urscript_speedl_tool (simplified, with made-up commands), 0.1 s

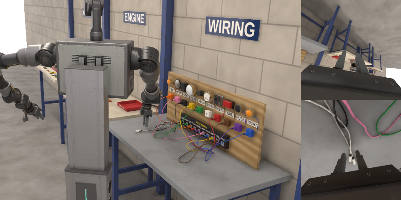R -15 811 2233, -7 100 -3, 35 0 -94, 30. L -703 727 2089, 27 71 66, -92 0 38, 30. Base. Camera 865, 1 27 96, 100 -3 0

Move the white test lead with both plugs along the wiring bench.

right: speedl(in_tool([0.011, -0.005, 0.029, -0.01, 0.00, -0.10]), a=5)
right: rq_move(205)
left: speedl(in_tool([0.000, 0.000, 0.000, 0.00, 0.00, 0.00]), a=5)
left: rq_move(186)
set_base([0.000, 0.000, 0.00])
